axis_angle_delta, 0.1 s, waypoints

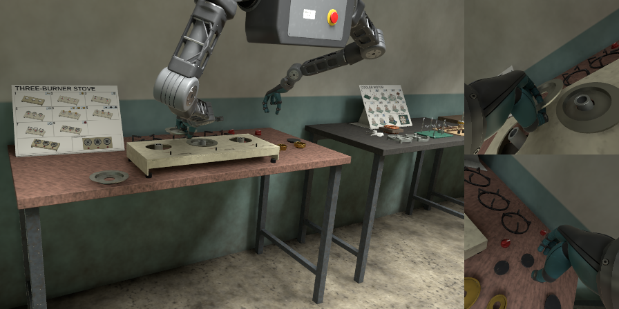R 479 -402 174, 0 0 -100, 99 17 0, 45, tips 15 17 124, 24 76 126, 6 77 126, -10 40 66. L 435 122 113, 47 -9 -88, -88 5 -47, 0, tips 17 -35 106, 20 -47 106, 7 -45 63, -10 -43 56. Base. Camera -907 965 490, 74 -61 -27, -62 -78 6

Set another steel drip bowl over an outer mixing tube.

right position: 0.0 0.0 0.0; gripper: 4.5; thumb: 0.0 0.0 0.0; index: 0.0 0.0 0.0; middle: 0.0 0.0 0.0; ring: 0.0 0.0 -0.1
left position: -2.0 -7.4 0.0; rotation: -0.03 0.03 -1.00 11.8; thumb: 0.1 -1.3 -0.8; index: 0.4 1.7 -1.5; middle: 0.0 0.0 0.0; ring: 0.0 0.1 0.0
base: 0.0 0.0 0.0
